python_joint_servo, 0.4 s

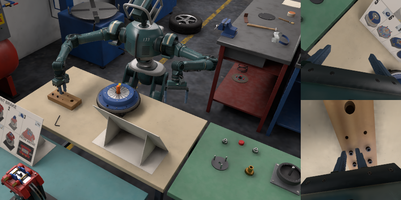R joints 79 53 -84 74 -95 86 -60, 536 -376 57, 0 0 -100, 99 -16 0, 26. L joints 89 76 -73 109 -106 91 54, 477 415 218, 39 17 -91, 40 -92 0, 110. Torso joints 400. Base. Camera 1747 732 1277, -72 -27 -63, -39 92 5
right.servo_j([1.385, 0.923, -1.468, 1.292, -1.667, 1.496, -1.044])
right.gripper.move(0.026)
left.servo_j([1.545, 1.322, -1.273, 1.903, -1.846, 1.584, 0.948])
left.gripper.move(0.110)
torso.move(0.400)
base.move(0.000, 0.000, 0.000)

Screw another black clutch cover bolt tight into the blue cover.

right.servo_j([1.376, 0.921, -1.469, 1.287, -1.669, 1.485, -1.044])
